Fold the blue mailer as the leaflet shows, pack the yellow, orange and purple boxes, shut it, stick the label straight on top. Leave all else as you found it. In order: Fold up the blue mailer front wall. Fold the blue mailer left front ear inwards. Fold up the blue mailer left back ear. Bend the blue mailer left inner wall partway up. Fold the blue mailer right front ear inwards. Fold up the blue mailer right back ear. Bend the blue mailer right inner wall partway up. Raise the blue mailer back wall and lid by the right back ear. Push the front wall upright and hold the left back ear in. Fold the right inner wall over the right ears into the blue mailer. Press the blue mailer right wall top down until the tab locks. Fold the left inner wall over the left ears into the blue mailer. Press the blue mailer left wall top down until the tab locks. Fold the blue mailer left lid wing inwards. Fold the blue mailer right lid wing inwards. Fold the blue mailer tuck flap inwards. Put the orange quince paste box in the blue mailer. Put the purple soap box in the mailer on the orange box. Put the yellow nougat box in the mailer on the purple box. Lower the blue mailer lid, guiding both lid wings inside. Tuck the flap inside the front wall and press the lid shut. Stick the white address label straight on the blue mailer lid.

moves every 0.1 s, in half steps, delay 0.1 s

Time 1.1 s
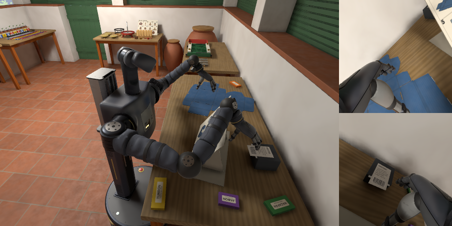C535 R588654412500600500595500469096t515488623i521606624m504606625r487607622l472604602e515633361 L564651545500600500405500531096t515512623i521394624m504394625r487393622l472396602e488656579

hold
R500496500 L500496500
R500488500e500488500 L500488500e500488500
R500476500e500476500 L500476500e500476500
R498466499e500466500 L498466499e500466500
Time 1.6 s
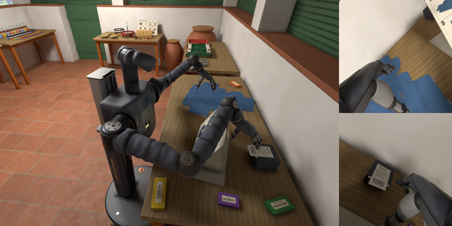C535 R588652412500600500595500469096t515488623i521606624m504606625r487607622l472604602e515632361 L564649545500600500405500531096t515512623i521394624m504394625r487393622l472396602e488655579

R498458499e500460500 L498456499e502460501
R501450498e502456501 L500450500e504454500
R500452500e502456501 L500452500e503456499
R500456500e500456500 L500456500e500456500
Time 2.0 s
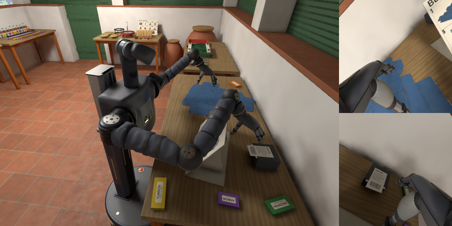C535 R588642412500600500595500469096t515488623i521606624m504606625r487607622l472604602e515623361 L564639545500600500405500531096t515512623i521394624m504394625r487393622l472396602e489646579

R500458500e500458500 L500460500e497458501
R498460499e500458500 L500460500e500460500
R498460499e500460500 L498458499e500460500
R500458500e500458500 L498458499e500458500
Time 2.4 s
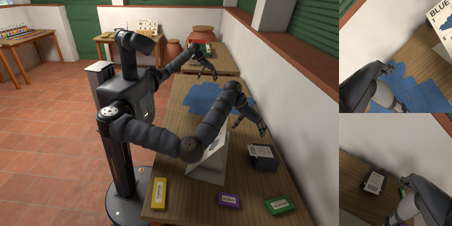C535 R588632412500600500595500469096t515488623i521606624m504606625r487607622l472604602e515613361 L564630545500600500405500531096t515512623i521394624m504394625r487393622l472396602e489637579

R500458500e500458500 L500458500e500458500
R500458500e500458500 L500458500e500458500
R500460500e500460500 L500460500e500460500
R500462500e500462500 L500462500e500462500
